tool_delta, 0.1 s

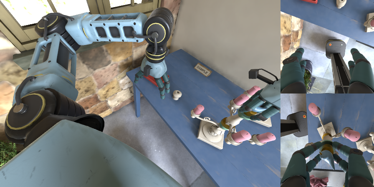R 385 340 176, 0 100 0, 78 0 62, 24, tips 19 -21 131, 19 20 131, -19 21 131, -19 -20 131. L 45 341 288, 0 100 0, 79 0 -61, 112, tips 19 66 131, 19 -66 131, -19 -66 131, -19 66 131. Base. Camera 1421, 0 81 59, 100 0 0

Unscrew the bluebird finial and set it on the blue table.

R500499500501500576499t500500500i500500500m500500500r500500500 L500500500 B500500500
